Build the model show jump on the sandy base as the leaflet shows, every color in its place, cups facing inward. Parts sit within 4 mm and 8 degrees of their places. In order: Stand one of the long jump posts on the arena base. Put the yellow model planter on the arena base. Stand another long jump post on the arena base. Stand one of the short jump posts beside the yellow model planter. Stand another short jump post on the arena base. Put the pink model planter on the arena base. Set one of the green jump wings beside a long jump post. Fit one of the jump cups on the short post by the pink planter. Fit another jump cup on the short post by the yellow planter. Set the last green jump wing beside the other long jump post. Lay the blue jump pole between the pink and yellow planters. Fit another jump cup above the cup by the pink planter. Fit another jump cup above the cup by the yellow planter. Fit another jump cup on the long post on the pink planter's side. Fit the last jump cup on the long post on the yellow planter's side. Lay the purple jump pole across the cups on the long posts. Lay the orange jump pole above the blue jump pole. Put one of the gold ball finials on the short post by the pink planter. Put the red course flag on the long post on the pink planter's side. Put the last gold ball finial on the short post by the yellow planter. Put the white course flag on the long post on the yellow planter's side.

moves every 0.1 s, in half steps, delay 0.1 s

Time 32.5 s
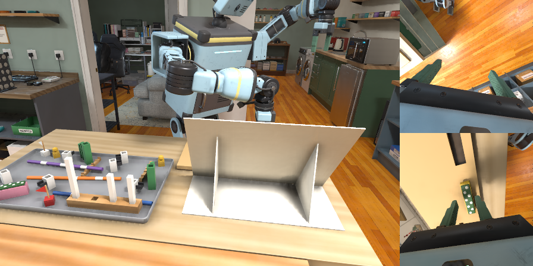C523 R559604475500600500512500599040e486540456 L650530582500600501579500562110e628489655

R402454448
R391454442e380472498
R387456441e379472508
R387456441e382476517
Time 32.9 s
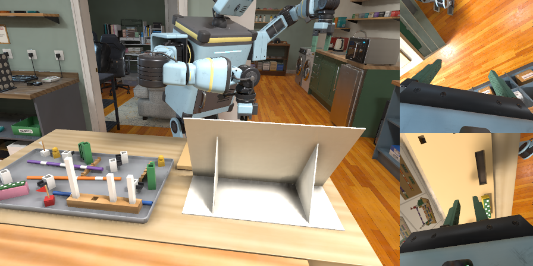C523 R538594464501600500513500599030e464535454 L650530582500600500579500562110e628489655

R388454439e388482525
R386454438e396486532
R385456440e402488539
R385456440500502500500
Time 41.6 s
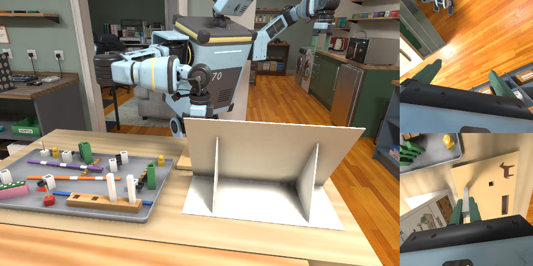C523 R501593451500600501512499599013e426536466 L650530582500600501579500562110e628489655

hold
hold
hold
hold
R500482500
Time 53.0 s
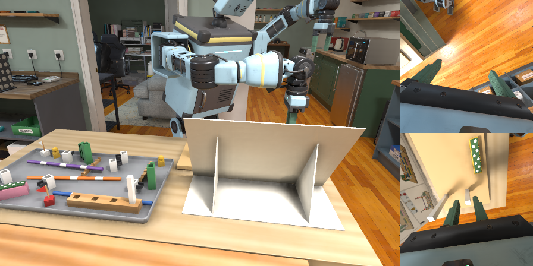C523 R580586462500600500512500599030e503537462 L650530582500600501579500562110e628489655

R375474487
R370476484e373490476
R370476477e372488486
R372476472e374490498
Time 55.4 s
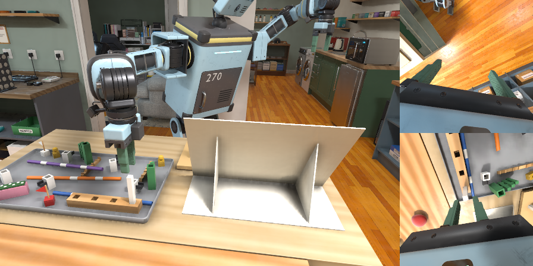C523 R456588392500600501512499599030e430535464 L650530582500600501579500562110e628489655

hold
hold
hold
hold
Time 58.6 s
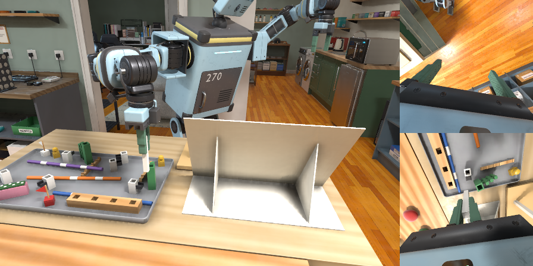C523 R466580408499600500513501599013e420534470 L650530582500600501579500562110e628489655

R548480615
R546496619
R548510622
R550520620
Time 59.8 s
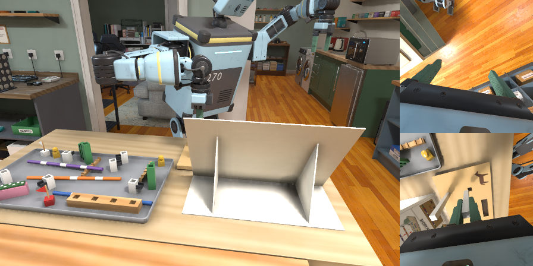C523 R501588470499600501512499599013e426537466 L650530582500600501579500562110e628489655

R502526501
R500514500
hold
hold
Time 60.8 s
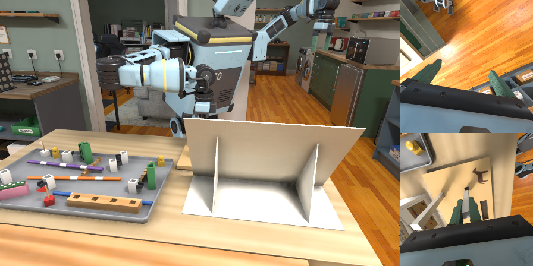C523 R505596472500600501512499599013e428539465 L650530582500600501579500562110e628489655

R495514503
R497518501
R500520500
R500520500
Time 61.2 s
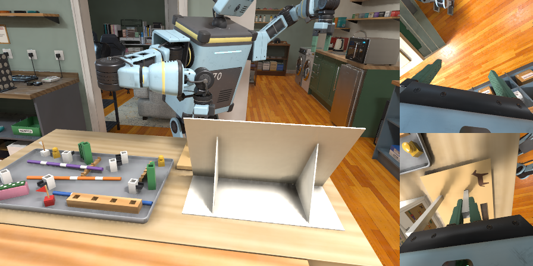C523 R504599472500600501512499599013e427540466 L650530582500600501579500562110e628489655

R500516500
R500510500
R500504500
hold
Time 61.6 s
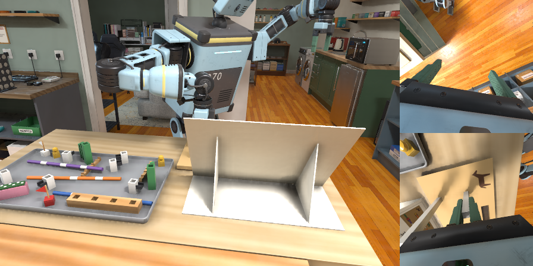C523 R504603472500600501512499599013e427541466 L650530582500600501579500562110e628489655

hold
R500500500500500500517
hold
hold
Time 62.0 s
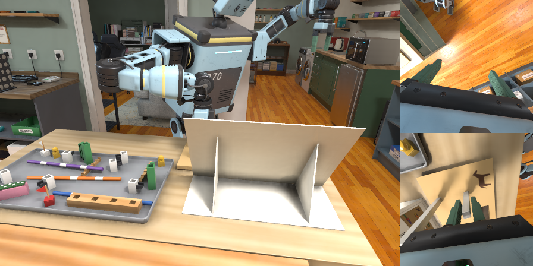C523 R504603472500600501512499599023e427541466 L650530582500600501579500562110e628489655

hold
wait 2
R500482500
R500458500
R500432500
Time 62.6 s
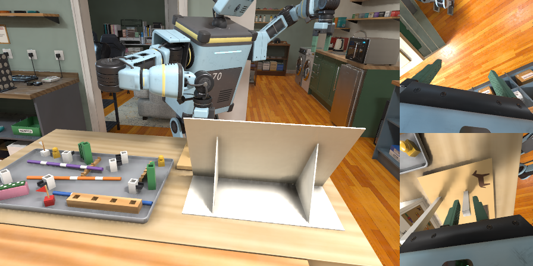C523 R504600472500600501512499599030e427541466 L650530582500600501579500562110e628489655

R496416499500500500510e494468500
R480410485
R462416468
R442438453
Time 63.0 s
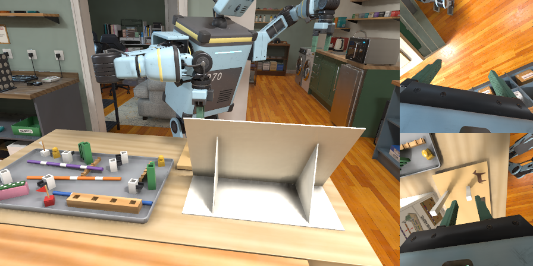C523 R501583470500600500512500599040e425535466 L650530582500600501579500562110e628489655

R428466440
R414506431
R407540424
R411558426497500501500
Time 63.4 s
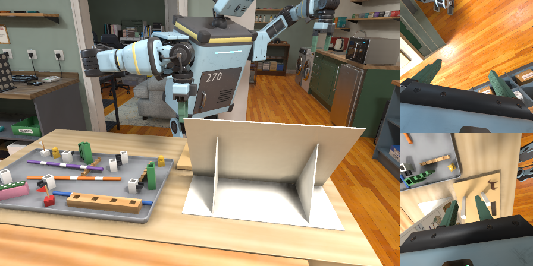C523 R485579457500600501512499599040e413532476 L650530582500600500579500562110e628490655

R417560432
R437552449
R460540468
R482526483
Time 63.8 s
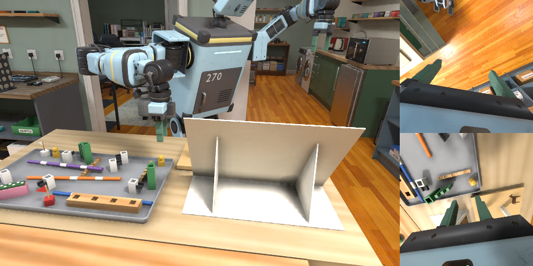C523 R471589445500600500512500599040e404532484 L650530582500600500579500562110e628490655

R496514494
hold
hold
hold
B498498502
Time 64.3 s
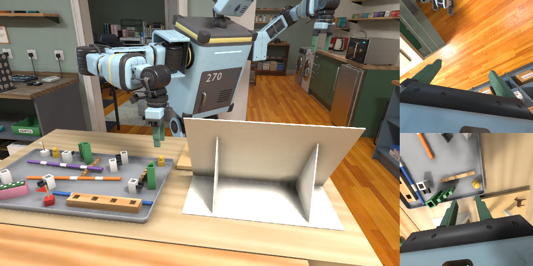C523 R468593443500600500512500599040e404532485 L650530582500600501579500562110e628490655

B493492509
B487483518
B481475526
R492502499 B477471532
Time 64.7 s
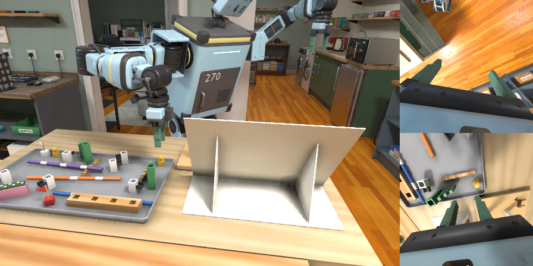C523 R469593442500600500511500599040e402532482 L648530585499600501578500563110e622490658

B476469534
B477470533
B480474528
B485481522
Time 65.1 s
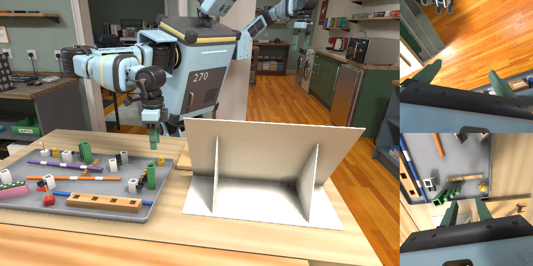C523 R465593438500600500500500600040e396532471 L628530599500600500571500571110e597490668

B491489513
hold
hold
hold
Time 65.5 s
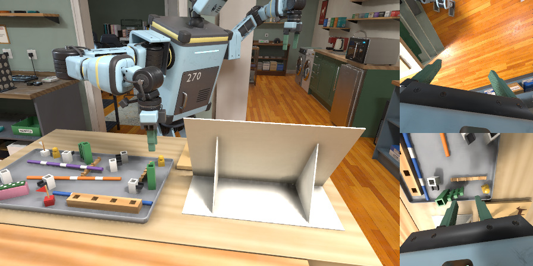C523 R464593436500600500496500600040e394532466 L620529604500600500567500574110e586490672

hold
hold
hold
hold
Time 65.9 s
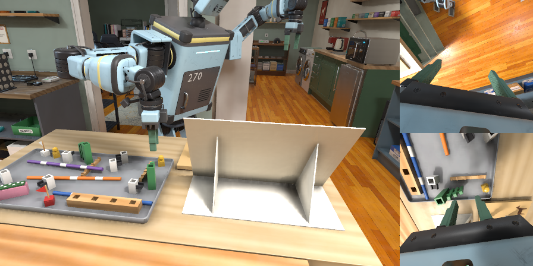C523 R465593436500600500496500600040e395532467 L621530604500600501568500574110e587490671

hold
R489492496
R471486492500498500500
R440490484500494500500
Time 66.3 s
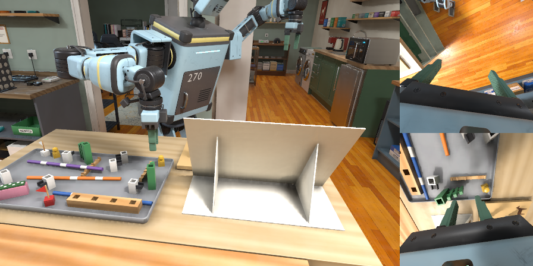C523 R464592435500600500496500600040e394531467 L621530604500600501568500574110e587490671

R412500474500490500500
R391508467500488500500
R381512464500486500500
R377514465502484501500e465492547
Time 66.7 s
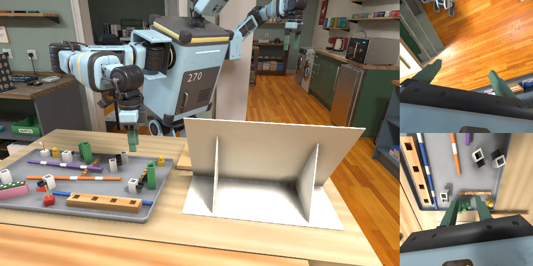C523 R447592430500600500489500599040e385528476 L621530604500600500568500574110e587490671

R377512465502482501500
R379512463499482502500
R377514465499482502500
R379514465500482500500
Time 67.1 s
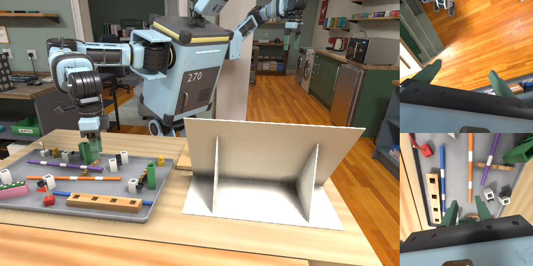C523 R421595422500600501477499597040e379526485 L621530604500600500568500574110e587489671

R379512465500480500500
R379514465499480502500e499508502
R379514463499482502500e505516491
R379514463500484500500
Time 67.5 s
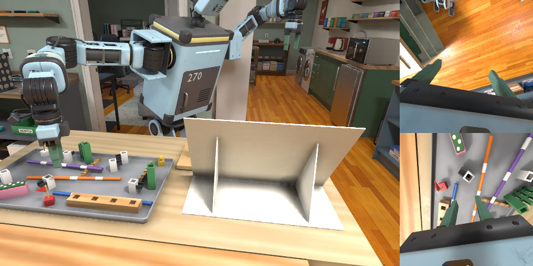C523 R395598414500600501464499593040e378526487 L621530604500600500568500574110e587490671

R383512465500486500500
R396516469499488502500
R418520474499492502500
R453528484499496502500
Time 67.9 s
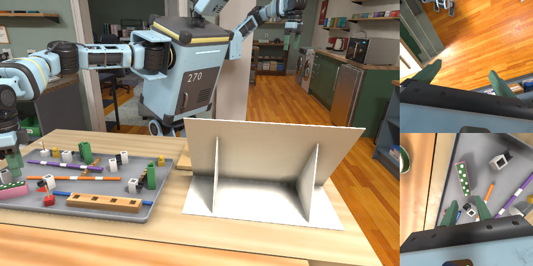C523 R370601407501600502454499589040e382529480 L621530604500600500568500574110e587490671

R480532491
R495524496
R501514498
hold
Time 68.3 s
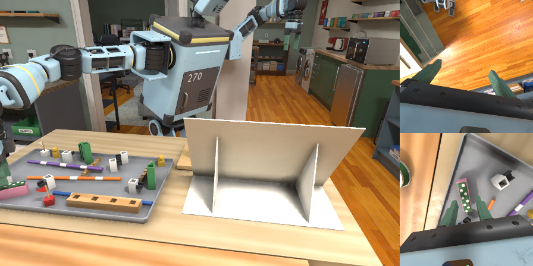C523 R363606404500600501453499588040e386533475 L621530603500600500568500574110e587490671

hold
hold
hold
hold
R501510496498504499500
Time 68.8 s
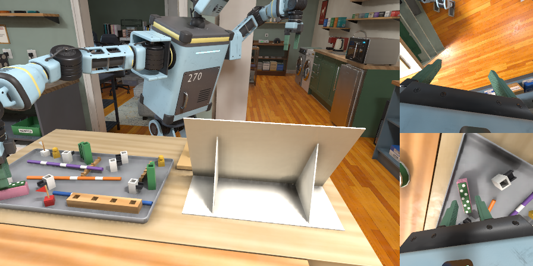C523 R363607404500600501453499588040e386533475 L621530604500600501568500574110e587490671

R504520495498508499500
R504528495498506499500
R501532498
R500524500
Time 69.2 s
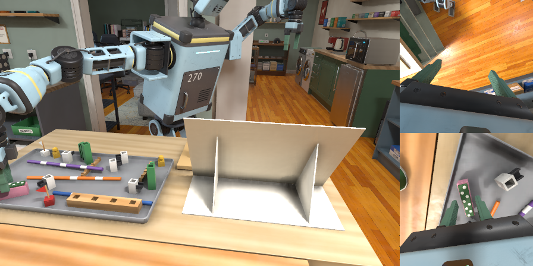C523 R363611404500600500456500590040e387534473 L621530604500600501568500574110e587490671

R500510500
R500504500
hold
hold
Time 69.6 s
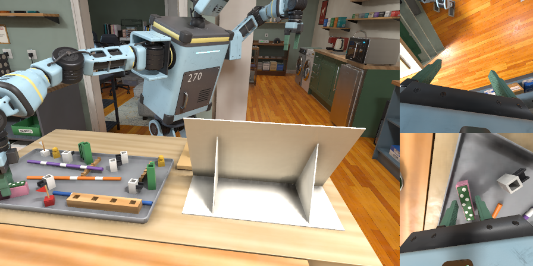C523 R363614404500600500456500590040e389534472 L621530604500600501568500574110e587490671

R503500499500500500460
hold
R500500500
hold
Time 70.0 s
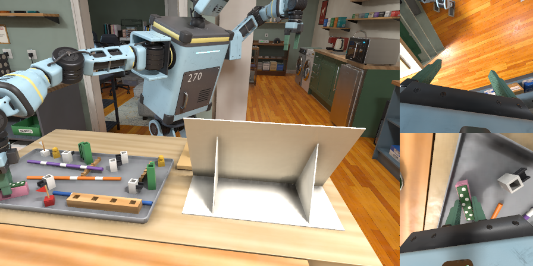C523 R364614404500600500456500590024e389534472 L621530604500600501568500574110e587490671

hold
hold
R500482500
R502464501
R516446503500502500500
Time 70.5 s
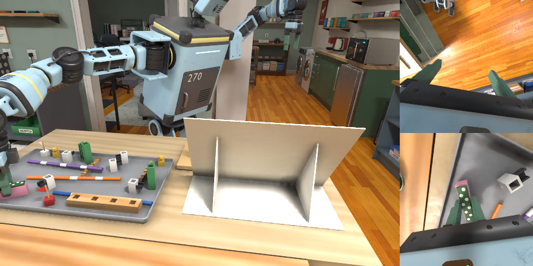C523 R364613403500600500456500590023e388534473 L621530603500600501568500574110e587490671

R539434505
R570432505500504500500
R597438505498506499500
R614452507498508499500e483490524
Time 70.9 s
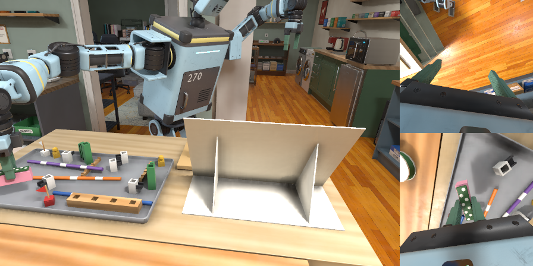C523 R369602404500600500457500590023e383529479 L621530604500600501568500574110e587490671

R621462511499508497500
R626466515497510497500
R623470518499510497500
R625470523499510497500
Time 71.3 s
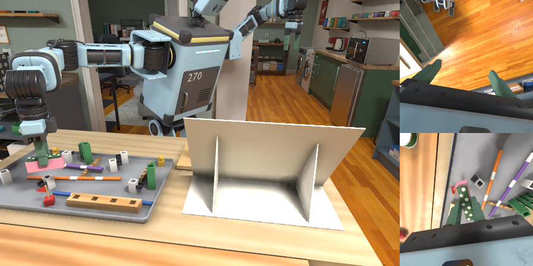C523 R397591407500600497463503593023e380527483 L621530603500600501568500574110e587489671

R624472525499512497500
R623472529499512497500
R622472533499512496500e517512476
R621472537499514496500
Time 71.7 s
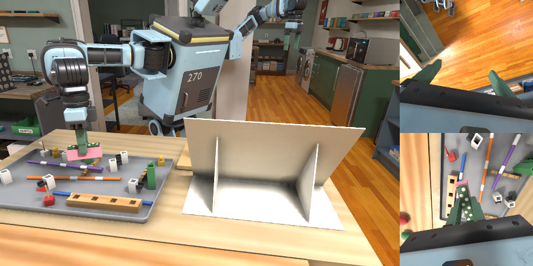C523 R423584413501600495471505596023e382526481 L621530604500600501568500574110e587489671

R619470540499514497500
R617472546499514497500
R615472547499514497500
R614472551499514497500
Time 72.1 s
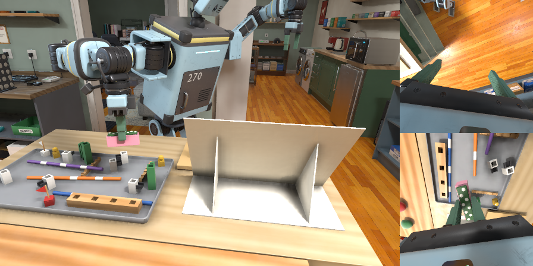C523 R449578422502600494481507598023e388528473 L621530604500600501568500574110e587489671

R612470555499514497500
R611472559499514497500
R610474562499512497500
R608480566499512497500e584508446
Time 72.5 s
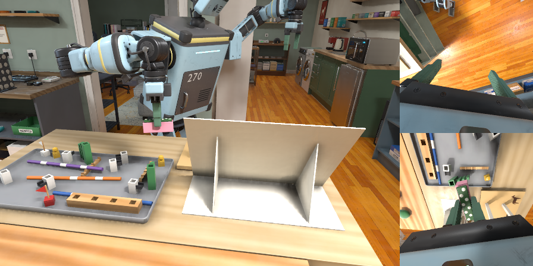C523 R473572434502600492492508599023e400531462 L621530604500600501568500574110e587489671

R607486570497514497500
R604492573497514497500
R601502576499512496500
R600512578499510496500
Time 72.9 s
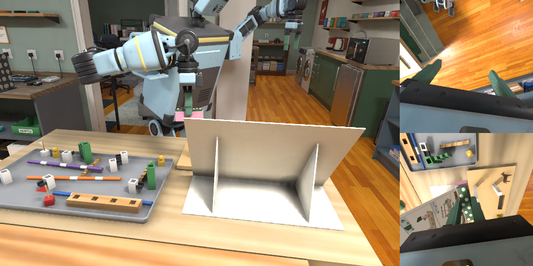C523 R495568449503599489501511599023e419533452 L621530604500600501568500574110e587489671

R596526579499510497500e610510476
R586550576499508497500e602518486
R577570571499506497500e593532493
R565590564499506497500e580546500
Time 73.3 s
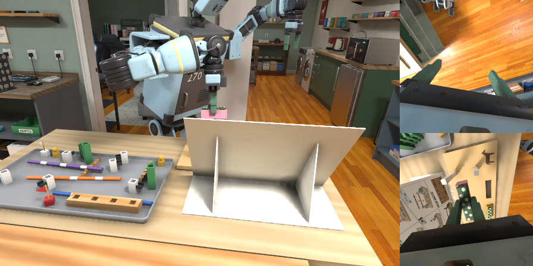C523 R516574466504599488509512599023e443536446 L621530604500600501568500574110e587489671

R555598555499506497500e570550507
R545598547e558552511
R537590540e546548513
R521574524498502499500
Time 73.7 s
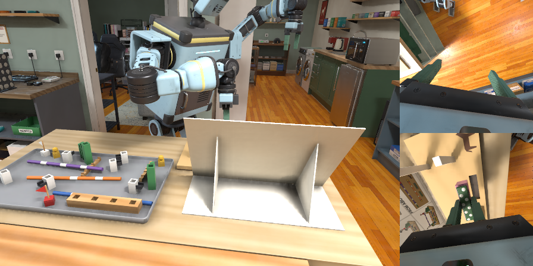C523 R528594478504599487512513598023e459546447 L621530604500600501568500574110e587490671

R509554510
R501532503
R500512500
R499504497
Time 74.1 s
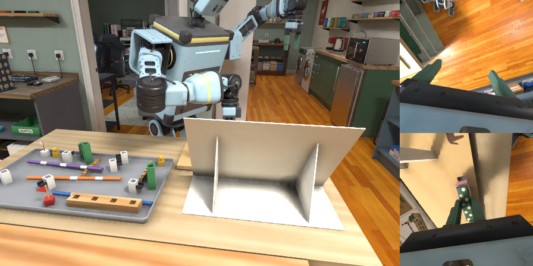C523 R531606482504599486513513598023e463553449 L621530604500600501568500574110e587490671

hold
hold
R500498500
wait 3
R496506501496500501500
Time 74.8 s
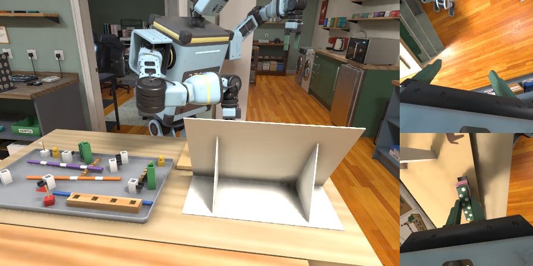C523 R531607482504599486513513598023e462553449 L621530604500600501568500574110e587490671

R494510500492498499500
R496512501494498500500
R497510501
R497508503
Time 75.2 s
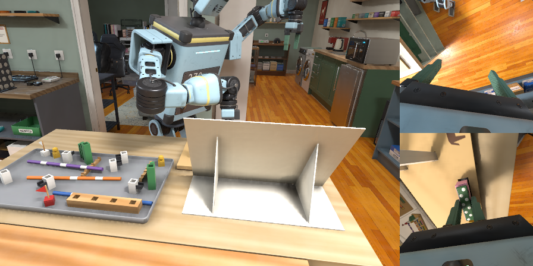C523 R530608482505598483513517598023e462554450 L621530604500600501568500574110e587490671

R499504504
R497502503
R497504503
R497504501506500502500
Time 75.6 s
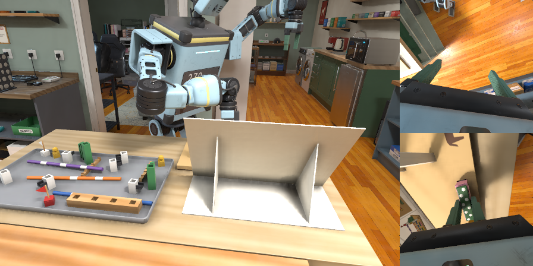C523 R530610482505598482513517598023e462554450 L621530604500600501568500574110e587490671

R499506502512500502500
R500508500516500503500
R500510500520500505500
R501512498520500505500
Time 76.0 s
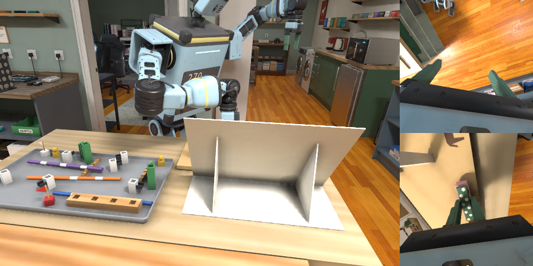C523 R529611482503599488512511599023e461555450 L621530603500600501568500574110e587489671

R501512498518500504500
R500510500511500504500
R500508500
R500506500
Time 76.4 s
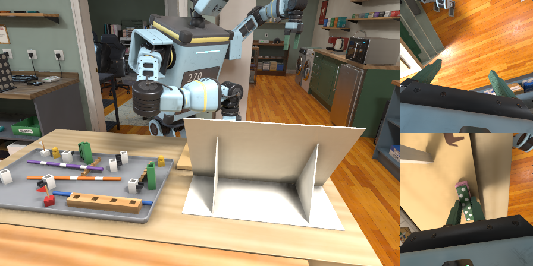C523 R530613481500600500512500599023e459556450 L621530603500600501568500574110e587490671

R500504500
hold
hold
R500504500500498500517
hold
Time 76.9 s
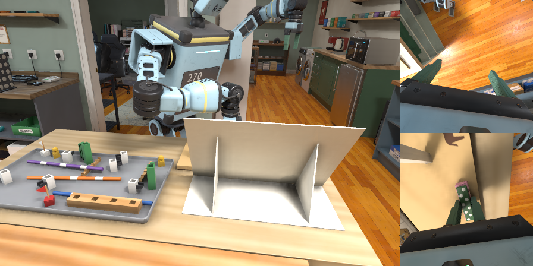C523 R530613481499600501512500599023e459556450 L621530604500600501568500574110e587490671

hold
hold
hold
hold
R500482500
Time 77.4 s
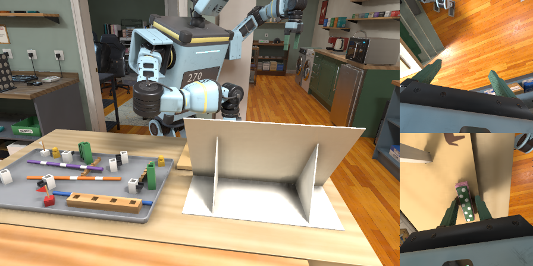C523 R530614481499600501511500599040e459556450 L621530604500600501568500574110e587490671

R498462499
R492442491
R482430479e479460489
R467416461e458450486
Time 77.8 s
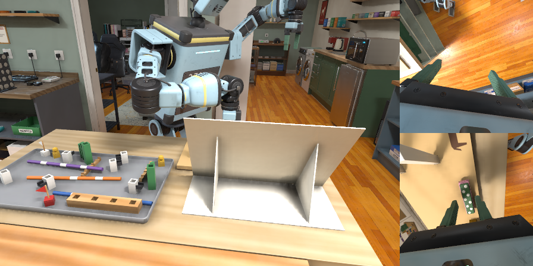C523 R529605480500600500511500599040e459553449 L621530604500600501568500574110e587490671

R452408448502502501500e439448488
R442404440
R436404438
R427418435
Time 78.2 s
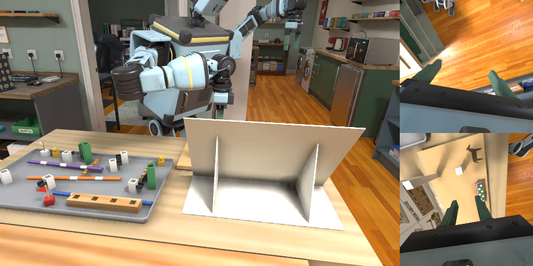C523 R518585469500600501512499599040e447542446 L621530603500600500568500574110e587489671

R418434430
R407462426500500500500
R396486427
R390504433
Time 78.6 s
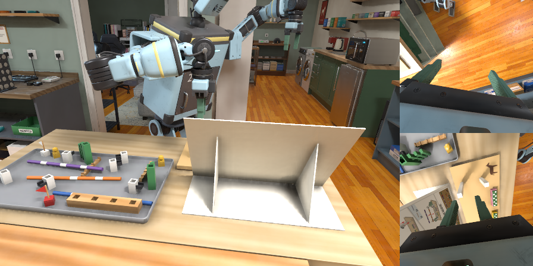C523 R500573453500600501512499599040e427536449 L621530604500600500568500574110e587489671

R384510438
R381518447
R378520455
R379522465
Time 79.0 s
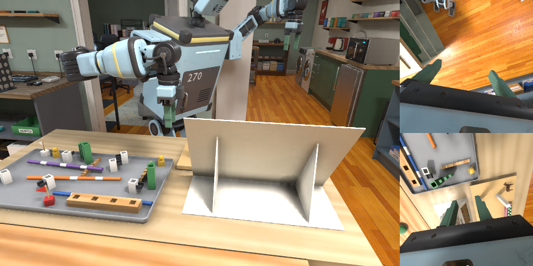C523 R475576441500600501512499599040e404533459 L621530604500600500568500574110e587489671

R376524475e417480576
R370524486
R369522494
R372524505
